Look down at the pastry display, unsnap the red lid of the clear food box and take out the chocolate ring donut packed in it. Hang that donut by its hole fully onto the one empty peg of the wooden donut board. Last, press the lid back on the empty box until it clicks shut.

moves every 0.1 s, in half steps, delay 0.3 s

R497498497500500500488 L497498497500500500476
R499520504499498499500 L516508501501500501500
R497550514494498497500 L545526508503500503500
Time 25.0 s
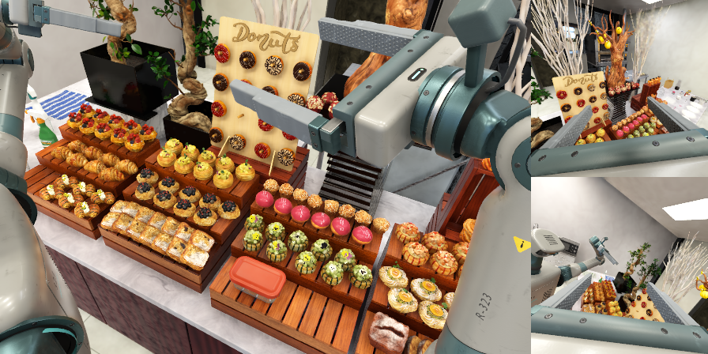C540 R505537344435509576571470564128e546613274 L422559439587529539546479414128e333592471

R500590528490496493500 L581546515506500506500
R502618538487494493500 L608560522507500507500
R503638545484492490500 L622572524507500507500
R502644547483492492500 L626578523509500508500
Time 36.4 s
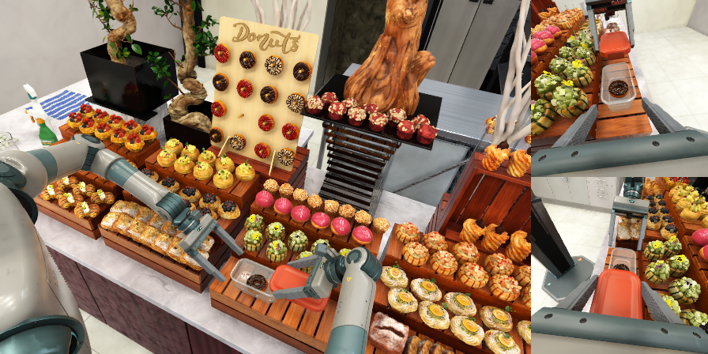C540 R523715389436570531544500590097e528678293 L483727411571561466457500410102e362665470

L515450490489470528482
L521470487489466531500
L524482487489462531500
L524486487489460531500e589508492
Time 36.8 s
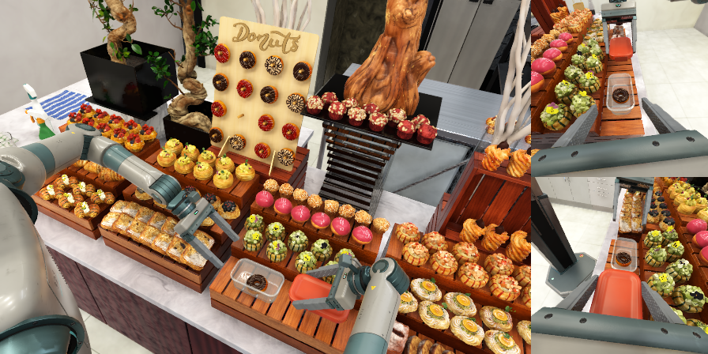C540 R535715383436570531544500590097e531673291 L482712412569566470465494406098e361657473

L524490487490460530500
L522492486492460531500
L522494486493458530500
L522496486495458528500
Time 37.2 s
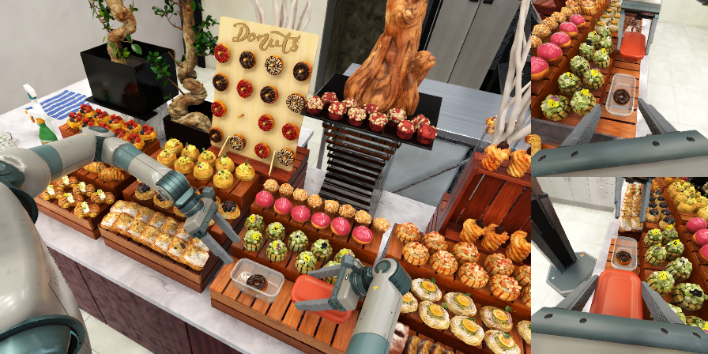C540 R536715383436571531544500590097e531673291 L486709410562576478487483402084e372658473

L521500487495456526500
L523502488496456524500
L521504487496456524500
L523506488499454524500e593502465
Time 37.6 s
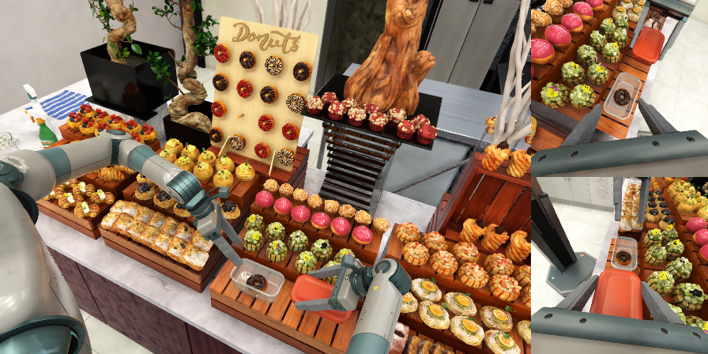C540 R536715382436571531544500590097e531673291 L489708408553584488511479403084e387659470

L523508488500454523500
L521510487502454521500
L521512487500454520500
L521514487502452518500
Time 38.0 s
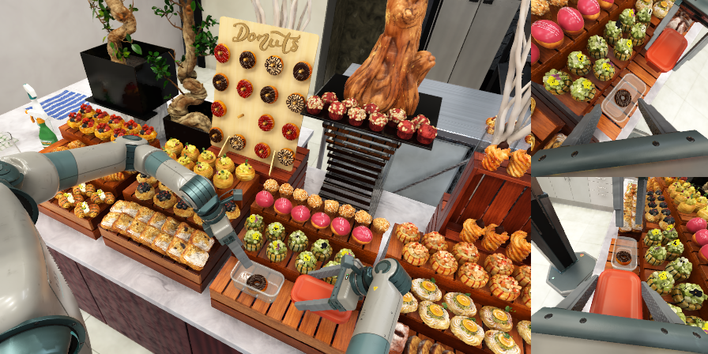C540 R536715382436571531544500590097e531673291 L493709407543590497537480409084e400661466

L521516487503452517500
L521520487506452517500
L520522486506452517500
L520524486507452515500e572496450
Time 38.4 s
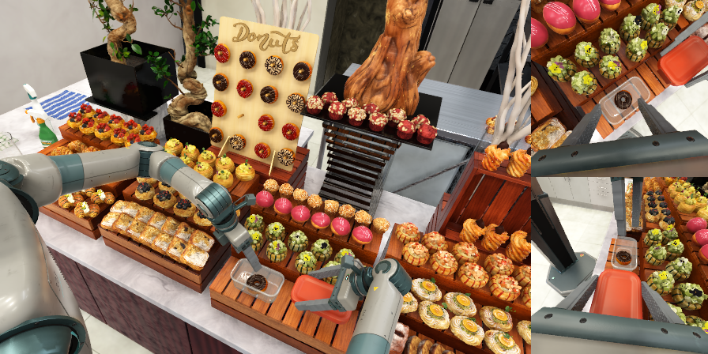C540 R536715382436571531544500590097e531673291 L497712405532594507561485422084e414662459

L518524487507454513500e569480455
L517522491509458511500e565464465
L513518493507466510500e555462473
L507512496506476506500e537470483
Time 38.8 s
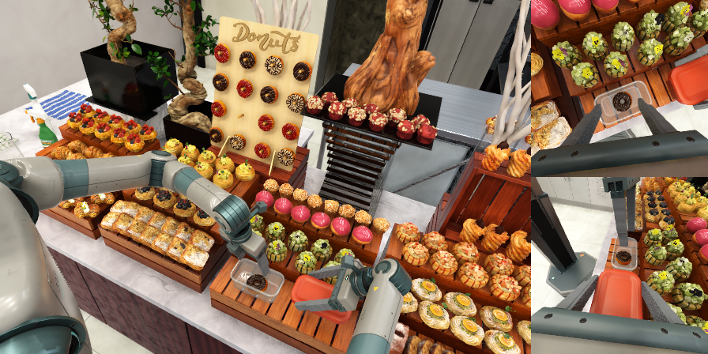C540 R536715382436571531544500590097e531673291 L501715403520597516580494440084e425664451

L503504497
L500500500
hold
hold
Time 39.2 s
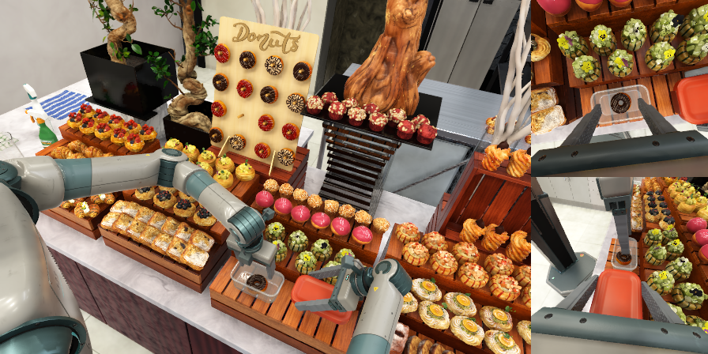C540 R536715382436571531544500590097e531673291 L503719402512597523589500455084e434658446

hold
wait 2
L496498501
R496498501 L494498503
hold
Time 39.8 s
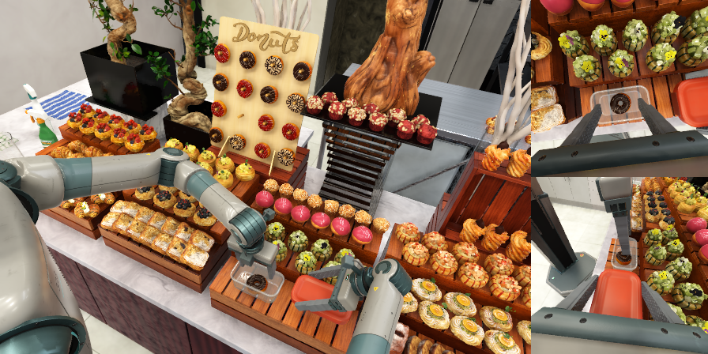C540 R536715382436571531544500590097e531673291 L503719402511597524590500456084e435657445

hold
hold
hold
L497524500
L499550501497500500500
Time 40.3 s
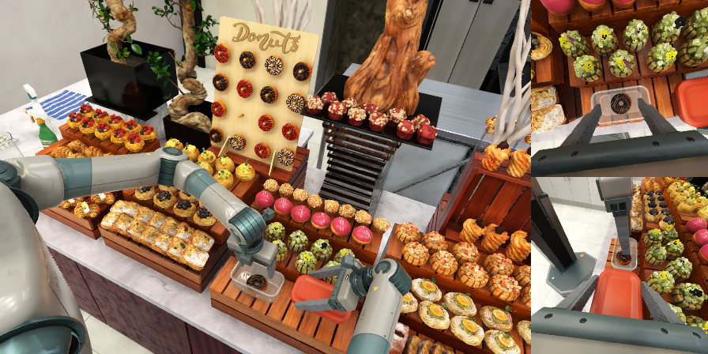C540 R536715383436571531544500590097e531673291 L503719402511597524590500456084e435657446

L499572501
L499576501
L497574500
L497570500
L496560499
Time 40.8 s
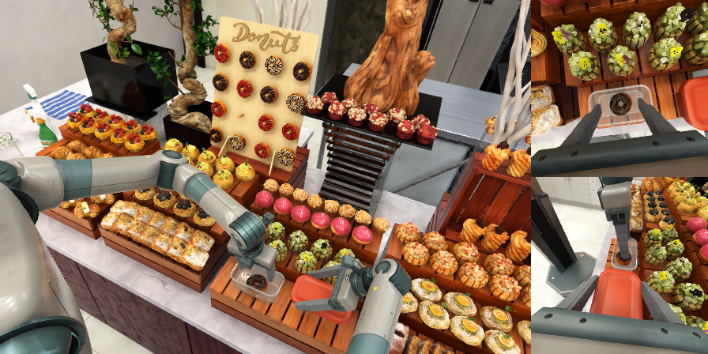C540 R536715382436571531544500590097e531673291 L503724402511597523590500456084e434660445

L497546500
L497528500
hold
L497504500
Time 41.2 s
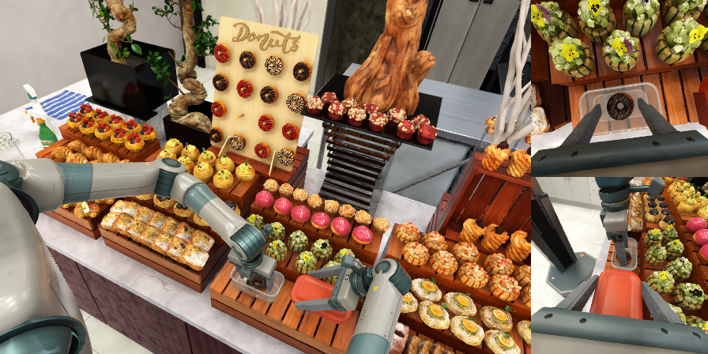C540 R536715383436571531544500590097e531673291 L503736402511597522590500456084e432666443

hold
L497500500500500500475
hold
L497498500
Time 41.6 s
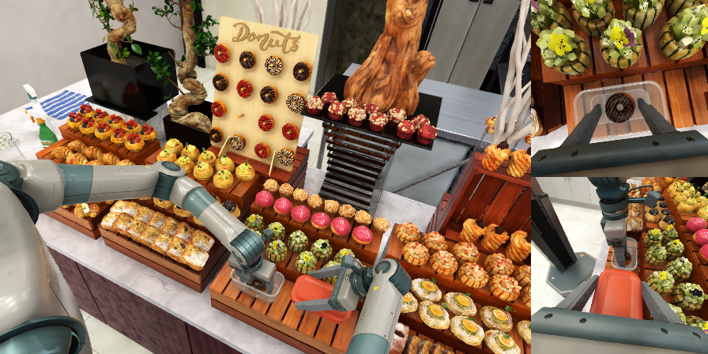C540 R536715382436571531544500590097e531673291 L503740402511597522590500456084e431668442

hold
hold
hold
L497494500
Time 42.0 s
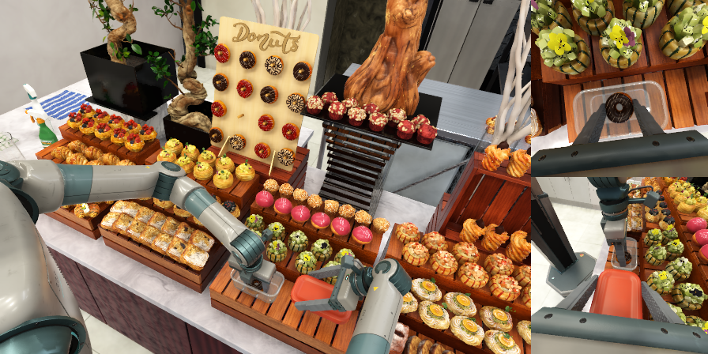C540 R536715382436571531544500590097e531673291 L503740402511597522590500456060e431668442

L497476500
L497454500
L499436501
L497428500
L497422500
L497414500
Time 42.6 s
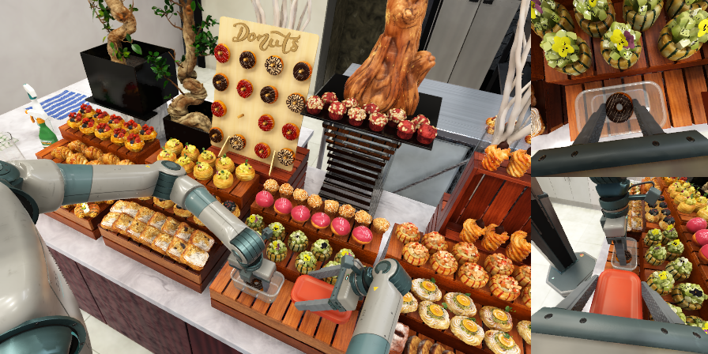C540 R536715383436571531544500590097e531673291 L503737402511597522590500456060e432667443

L497412500
L497416500e519438515
L497440500
L497464503
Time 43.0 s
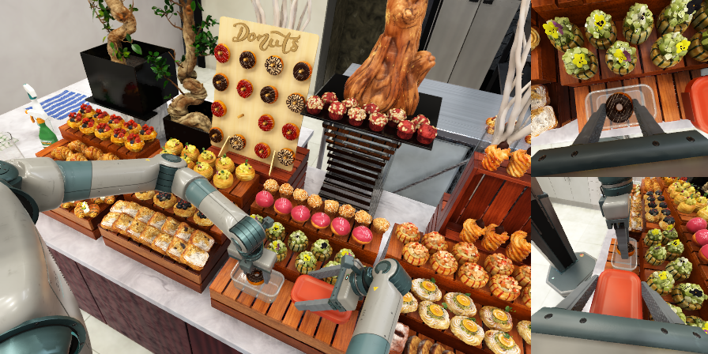C540 R536715383436571531544500590097e531673291 L503726402511597522590500456060e433662445

L496484501
hold
hold
L497498500
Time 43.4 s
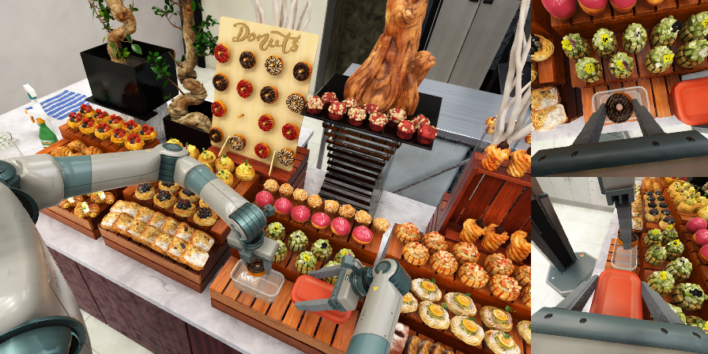C540 R536715382436571531544500590097e531673291 L503715402511597522590500456059e435654447

L496496501501502499500
L486486509499510493500
L476474519497522489500
L464462529494532483500
L457452536493540479500
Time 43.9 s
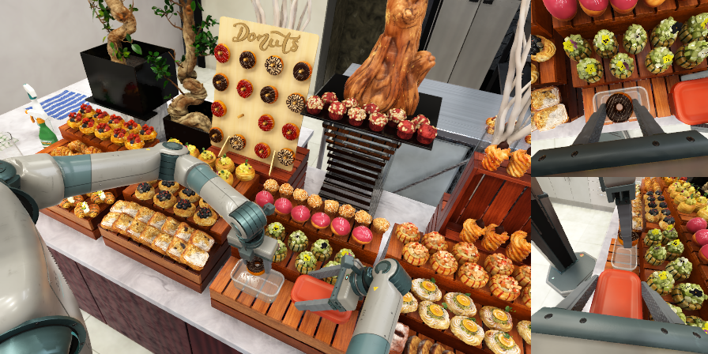C540 R536715383436571531544500590097e531673291 L503715402511597522590500456059e436653447

L451448539493544476500
L450444540494546475500
L450442540493546473500
R497498500 L447442540493544473500
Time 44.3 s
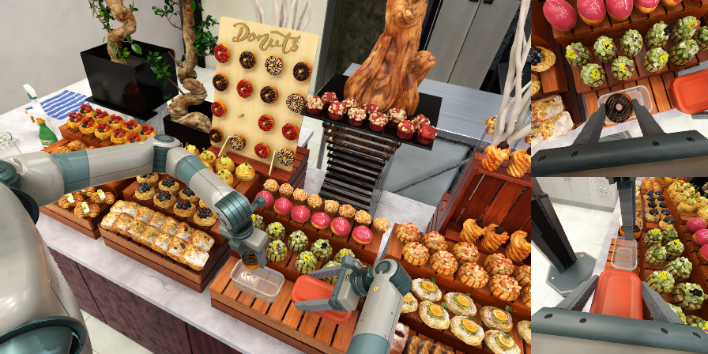C540 R536715382436570531544500590097e531673291 L499710406521596518583492444059e427651455

L447440543491544472500
L445440544490542470500e341468560
L445438547488542469500
L444436549490540468500
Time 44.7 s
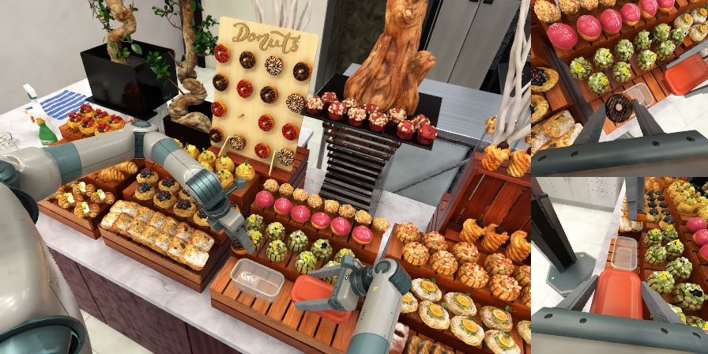C540 R536715383436571531544500590097e531673291 L492702412538592507564479426059e407648468

L443436553488538466500
L441432554488536463500
L441430560487534462500
L441428566487532459500
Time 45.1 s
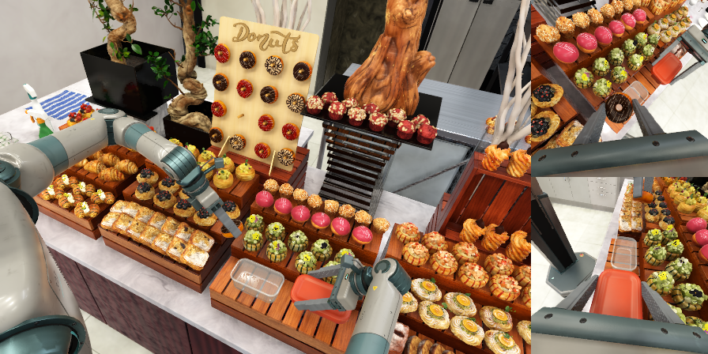C540 R536715383436571531544500590097e531673291 L483693419552585492542467416059e381643476

L441426574487526456500
L443426581487520453500
L446426592488510452500
L450428600490502451500
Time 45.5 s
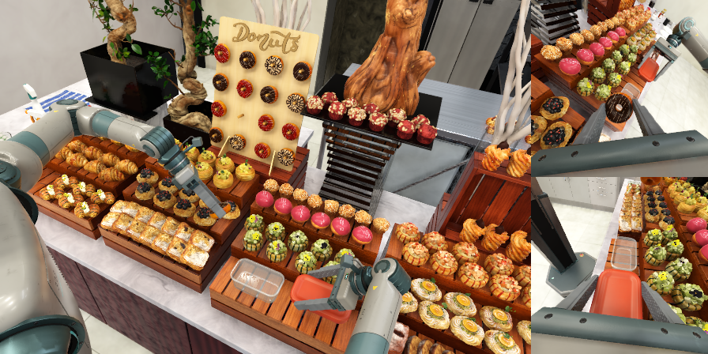C540 R536715383436571531544500590097e531673291 L474682428565572476517455412059e352638478

L457432609494492452500
L464440614495482453500
L473450613501472459500
L483462609505464463500
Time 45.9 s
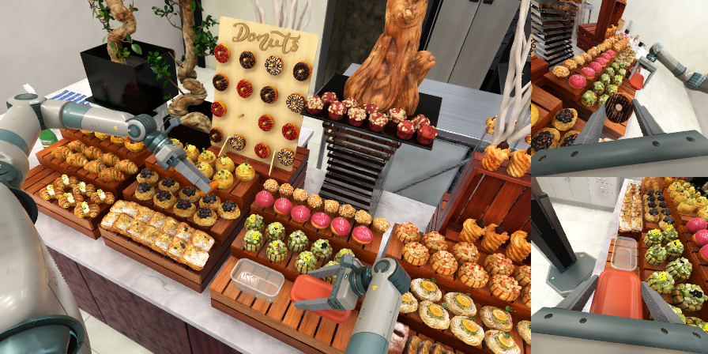C540 R536715383436571531544500590097e531673291 L465672442578553465498447415059e328632472

L490472602511458469500
L497482592514454472500
L501488585517454477500
L502494581518452481500
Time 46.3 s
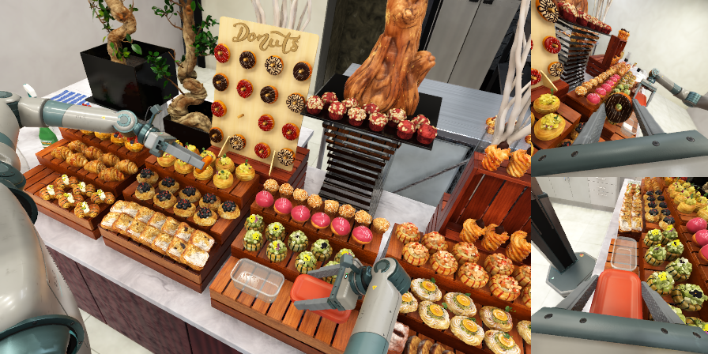C540 R536715383436571531544500590097e531673291 L460663459591533475496447415059e315629467

L504496576520452483500
L505502572521452487500
L508504569521452490500
L509506565523452494500
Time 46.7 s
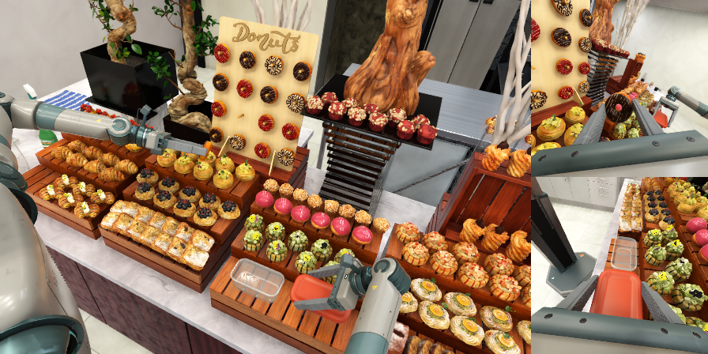C540 R536715383436571531544500590097e531673291 L460661474598521500510454412059e312628465

L511508561524452496500
L511512561525452500500
L512512556524452501500
L513512555524452504500
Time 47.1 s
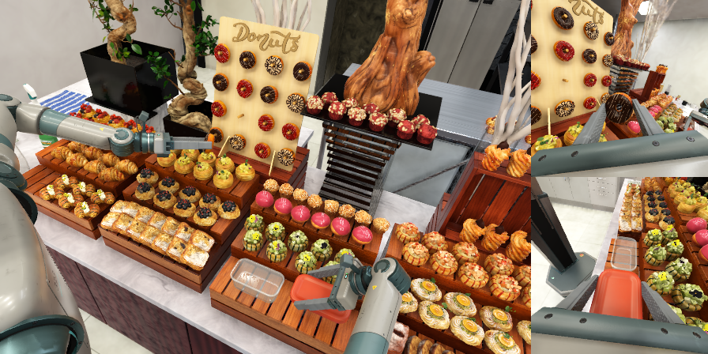C540 R536715383436571531544500590097e531673291 L462662485596513527529462412059e315631466

L513512552524452504500
L512514551524452507500
L513516549523452508500
L513516547521450510500
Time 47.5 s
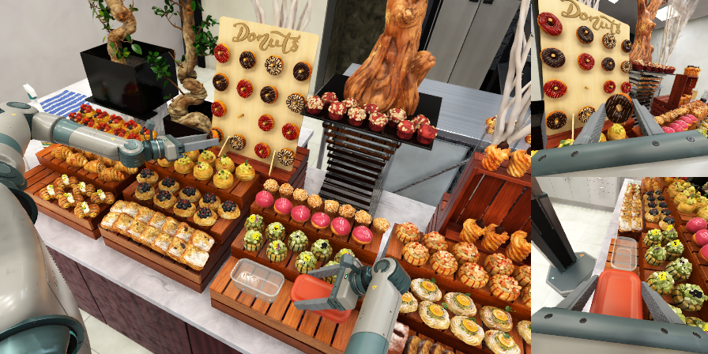C540 R536715383436571531544500590097e531673291 L463664495586508551551474418059e323639469

L513516544523450511500
L513516541523452511500
L512514537520456511500
L510512532517462508500
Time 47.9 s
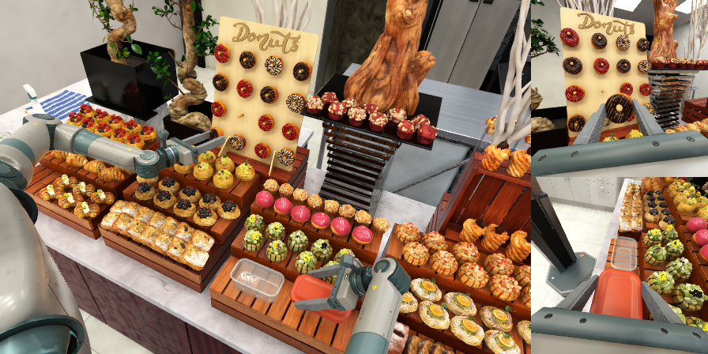C540 R536715383436571531544500590097e531673291 L466667503570503572571486431059e336650472

L506506523511472506500
hold
hold
R497496497
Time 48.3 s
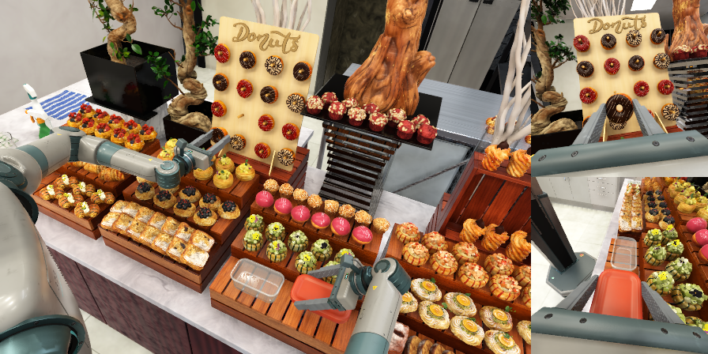C540 R536716383436571531544500590097e531673291 L468669510550498586586497450059e352660471

hold
hold
hold
hold
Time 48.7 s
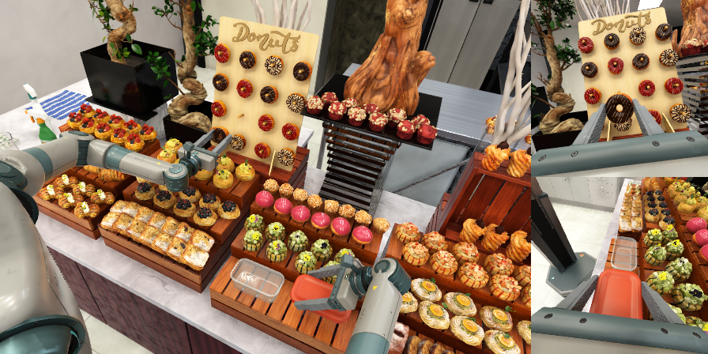C540 R536715383436571531544500590097e531673291 L468670512544496590590500456059e356662471

hold
L500496494
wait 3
L510490524
L522482549
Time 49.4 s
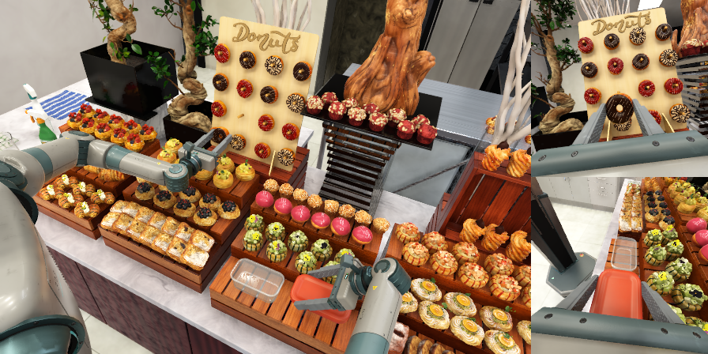C540 R536715383436571531544500590097e531673291 L468670511544496590590500456059e356662471

L533474575
L538472584500502500500
L538476582
L533482575
L530490563
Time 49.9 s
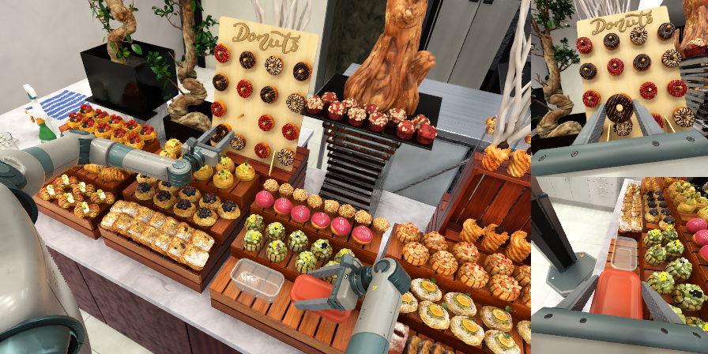C540 R536715383436571531544500590097e531673291 L471668517544496590590500456059e358661472

L526496553
L519498535
hold
L503498506
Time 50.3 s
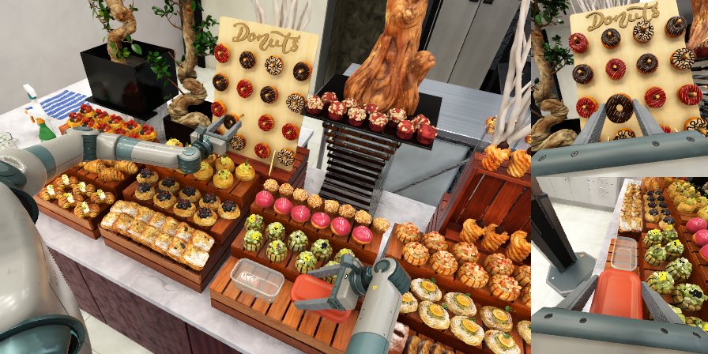C540 R536715383436571531544500590097e531673291 L477665530545496589589500455059e362659473

hold
hold
hold
L504500510
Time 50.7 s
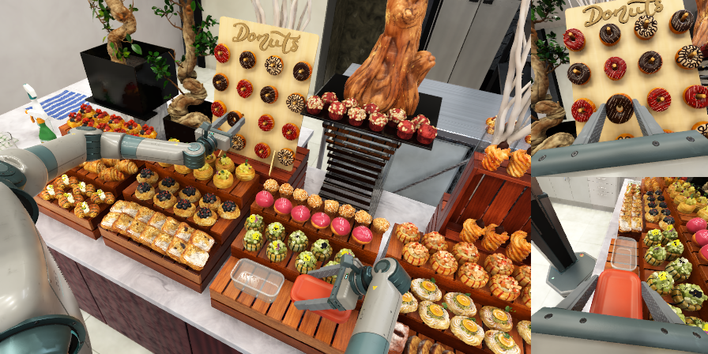C540 R536715383436571531544500590097e531673291 L479666535545496589589500455059e364659473

L510502521501498501500
L514502528
L514504528
L513504527
L512504525
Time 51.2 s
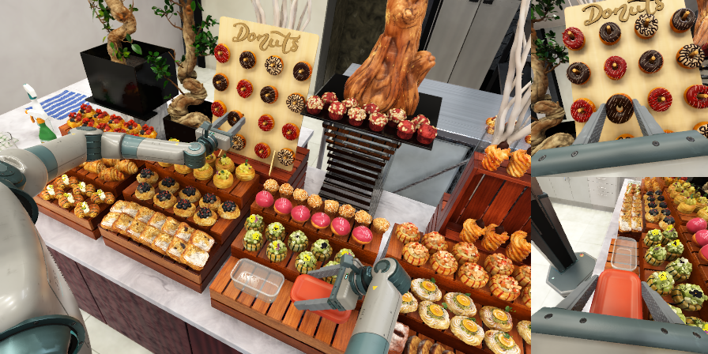C540 R536715383436571531544500590097e531673291 L480666536545496589589500455059e365659473

L512504525
L514506525
L513506527
L513506524
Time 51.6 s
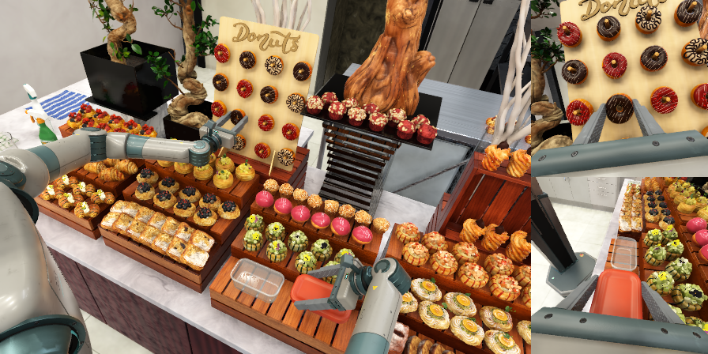C540 R536715383436571531544500590097e531673291 L482667541544496590590501456059e368659473

L509502517
hold
hold
L499498499
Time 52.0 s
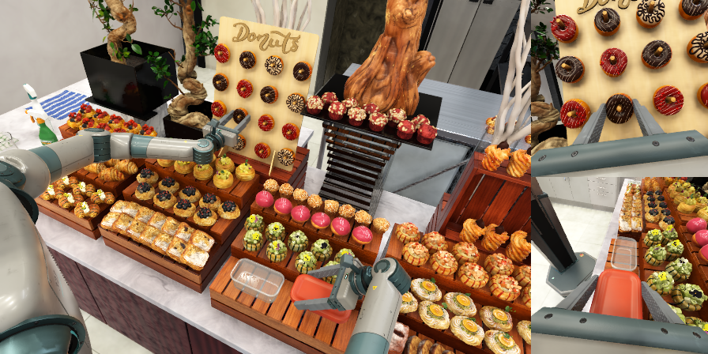C540 R536715383436571531544500590097e531673291 L484668546544496590590501456059e371660472

hold
hold
L499498499500500500523
hold
hold
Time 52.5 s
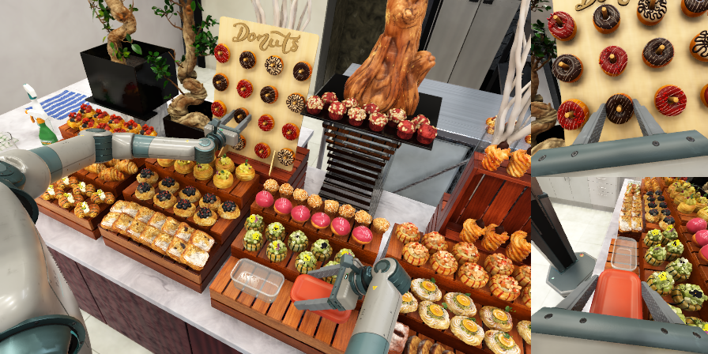C540 R536715383436571531544500590097e531673291 L485669547544496590590500456059e372660472

L499496496
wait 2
L493494487
L484490468
R486498506500500497500 L470484442
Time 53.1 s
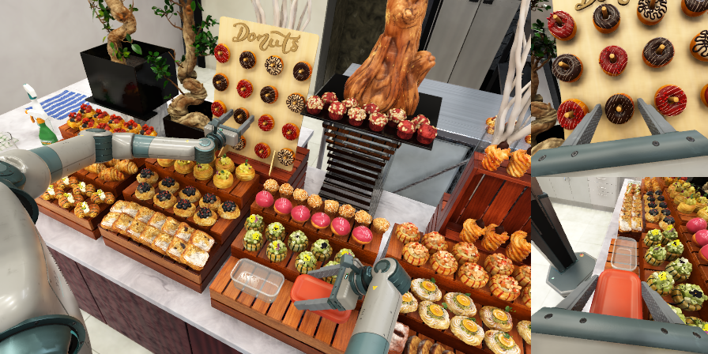C540 R536715383436571531544500590097e531673291 L485669547544496590590500456082e372660472

R462500519497500494500 L460476418
R434502533494500489500e486520517 L448470399e451492505
R414502545493500485500 L439466382e446490503
R406502550493500485500 L438468380
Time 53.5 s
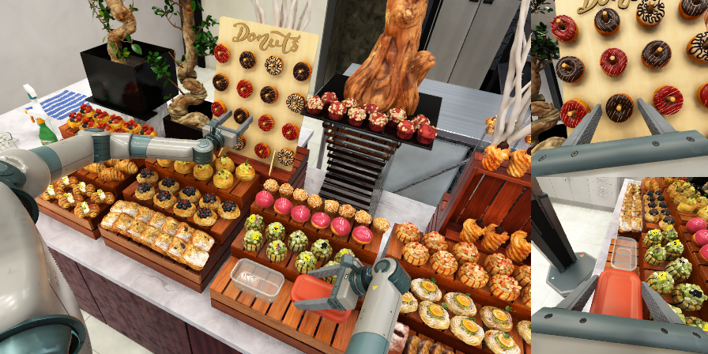C540 R536715383436571531544500590097e531673291 L484668544544496590590501456082e369660472

R403502553494500483500 L442470390
R402504555493500485500 L457476416
R402504555494500483500
R406502550493500485500 L488492475
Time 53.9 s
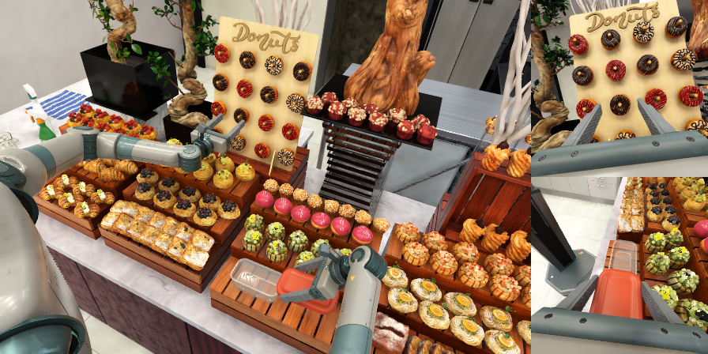C540 R524716389442576528544500590097e529676293 L475664527544496590590501456082e360658473

R414502548494500486500
R434500536494500489500
R459500519
R480498506
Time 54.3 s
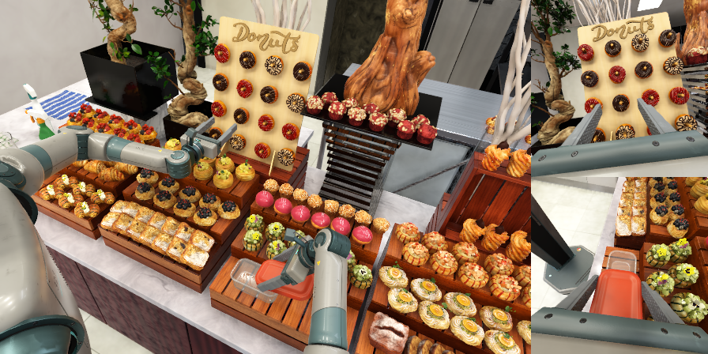C540 R509717398449582525544500590097e526678299 L470661517544496590590501456082e357658473

hold
hold
hold
R499498499
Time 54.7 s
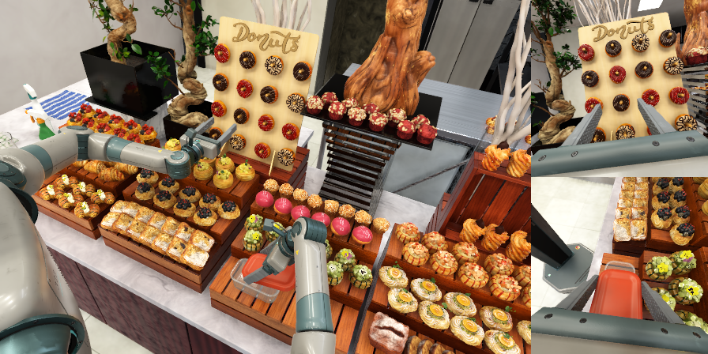C540 R501717403453585523544500590097e525678304 L470661517544496590590500456082e357658473

hold
hold
R501498496
hold
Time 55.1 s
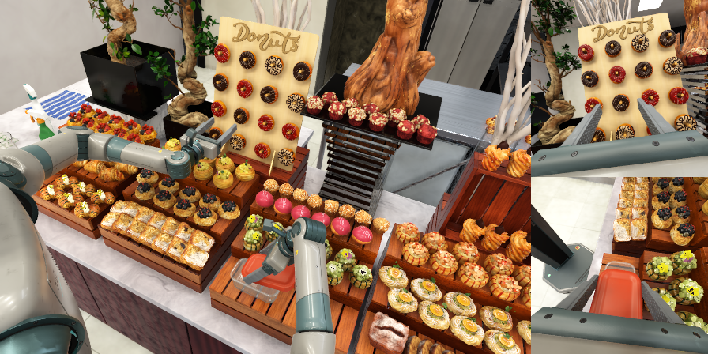C540 R501717403453585523544500590097e525678304 L470661517544496590590500456082e357658473

hold
R476502507
R451504519501500499500
R430508529e473522533
R427510532
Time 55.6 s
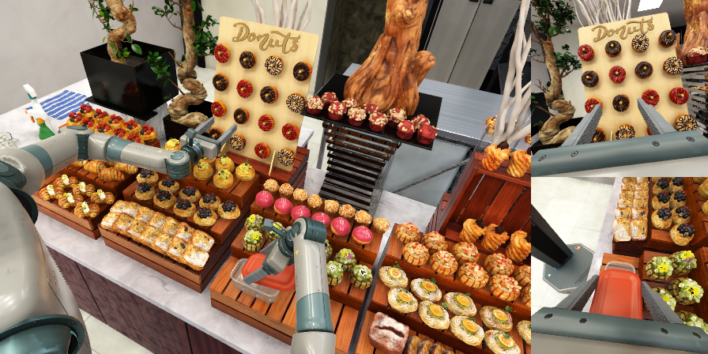C540 R501717403453585523544500590097e525678304 L470661517544496590590500456082e357658473

R442516525
R465524513
R486530503
R499530496
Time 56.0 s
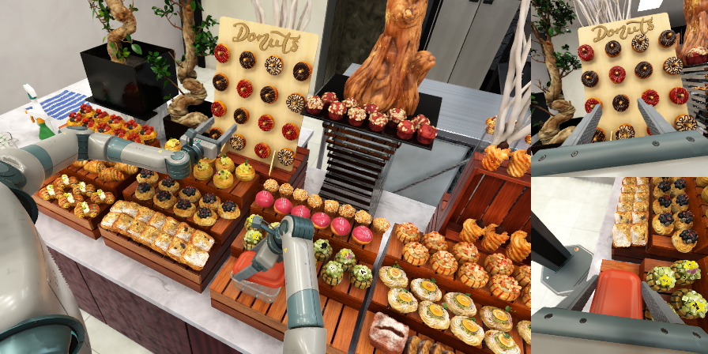C540 R493719406453585523544500590097e522681308 L470661517544496590590500456082e357658473

R507522493501500501500
R514512491503500503500
R518506490503500506500
R520502488504500507500
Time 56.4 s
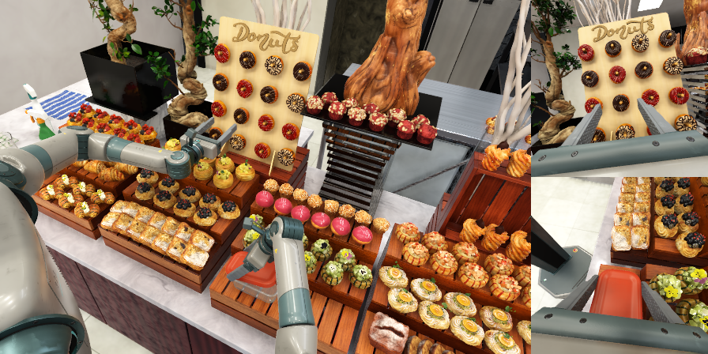C540 R488723408453585523543499590097e519684309 L470661517544496590590500456082e357658473

R517502489506500511500
R514502489507502513500
R513502490507502515500
R510502493509500514500
